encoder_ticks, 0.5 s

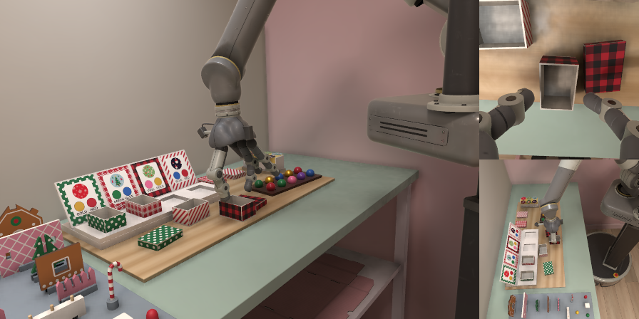R joints -47 39 5 111 -14 40 102, 361 380 82, -6 -4 -100, 52 -86 0, 62, tips 0 -44 176, 30 125 157, 0 41 178, -30 124 158. Torso joints 794. Base. Camera -497 637 371, 93 -29 -24, -31 -95 -5
1519,2487,2108,3315,1891,2498,3213,62,0,-44,176,30,125,157,0,41,178,-30,124,158,794,0,0,2048

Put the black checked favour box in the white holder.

1513,2518,2103,3309,1897,2469,3224,63,0,-44,176,30,125,156,0,42,178,-30,125,157,794,0,0,2048
